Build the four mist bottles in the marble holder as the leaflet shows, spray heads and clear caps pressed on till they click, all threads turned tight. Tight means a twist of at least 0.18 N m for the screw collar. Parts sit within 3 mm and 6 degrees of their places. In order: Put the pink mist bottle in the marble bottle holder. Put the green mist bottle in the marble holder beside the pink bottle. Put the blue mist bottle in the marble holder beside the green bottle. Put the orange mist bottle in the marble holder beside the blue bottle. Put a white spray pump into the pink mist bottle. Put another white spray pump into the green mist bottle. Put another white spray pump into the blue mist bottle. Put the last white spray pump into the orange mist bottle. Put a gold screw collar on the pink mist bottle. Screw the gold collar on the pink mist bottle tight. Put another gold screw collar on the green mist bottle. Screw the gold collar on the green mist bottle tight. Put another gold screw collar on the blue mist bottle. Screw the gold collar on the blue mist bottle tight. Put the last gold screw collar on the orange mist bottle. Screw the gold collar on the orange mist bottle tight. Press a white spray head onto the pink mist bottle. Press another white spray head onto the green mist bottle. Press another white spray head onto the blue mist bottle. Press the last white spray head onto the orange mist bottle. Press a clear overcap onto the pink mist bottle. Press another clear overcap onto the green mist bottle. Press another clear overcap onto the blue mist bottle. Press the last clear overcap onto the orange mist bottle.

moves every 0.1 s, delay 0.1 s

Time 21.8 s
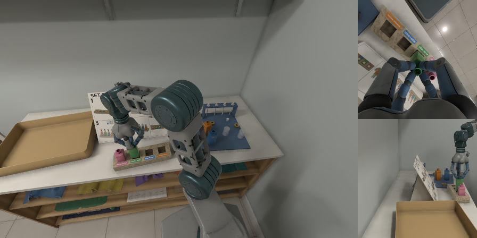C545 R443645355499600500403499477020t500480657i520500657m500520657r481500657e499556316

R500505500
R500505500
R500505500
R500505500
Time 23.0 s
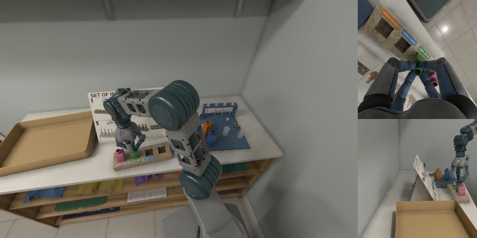C545 R443652355499600500403499477020t500480657i520500657m500520657r481500657e497557317

R500505500
R500505500
R500504500
R500500500
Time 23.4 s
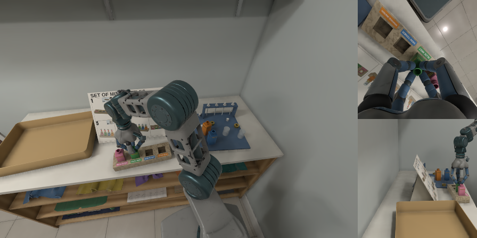C545 R443653355499600500403499477020t500480657i520500657m500520657r481500657e497557318

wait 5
Rt500513493i481500489m500480489r519500489
Rt500504497i492500495m500491495r508500495
Rt500495500i504500499m500504499r496500499
Rt500491501i508500501m500509500r491500500
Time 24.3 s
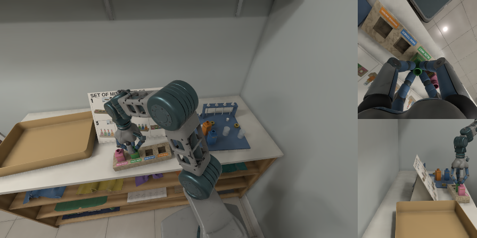C545 R443653355499600500403499477020t500480656i520500657m500520657r481500657e497557318

Rt500490501i510500501m500510501r490500501
Rt500495501i506500501m500507501r493500501
Rt500499500m500502500
hold
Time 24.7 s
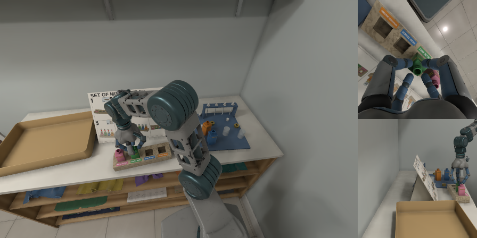C545 R443653355499600500403499477039t500471658i529500657m500529657r471500657e497557318

R501494500
R503483500
R514478504r501500500
R533482509
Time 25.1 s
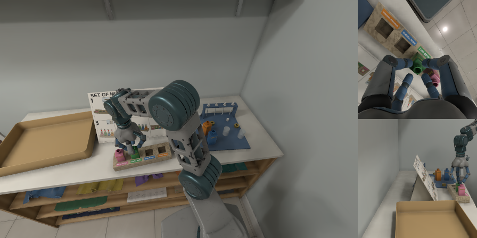C545 R444650355499600500403499477038t500471657i529500657m500528657r471500657e498556317

R549487513500501499500
R554489514
R554490514
R557490515500501500500
